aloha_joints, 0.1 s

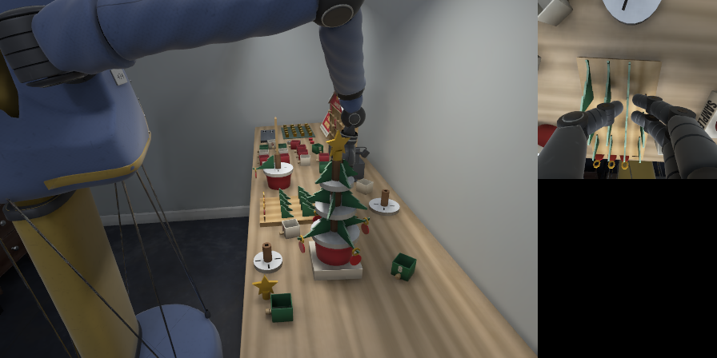R joints 99 19 -127 87 -57 20 -98, 785 -82 100, -17 5 -98, -23 -97 -1, 13, tips 0 -18 177, 15 17 178, -15 17 178. Torso joints 794. Base. Camera 356 -969 611, 19 88 -43, 97 -23 -6
[1.732, 0.323, -2.221, 1.523, -0.999, 0.353, -1.717, 0.09, 0.000, -0.018, 0.177, 0.015, 0.017, 0.178, -0.015, 0.017, 0.178, 0.794, 0.000, 0.000, 0.000]

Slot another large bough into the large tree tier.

[1.682, 0.327, -2.189, 1.495, -1.026, 0.313, -1.759, 0.08, 0.000, -0.018, 0.177, 0.015, 0.017, 0.178, -0.015, 0.017, 0.178, 0.795, 0.000, 0.000, 0.000]
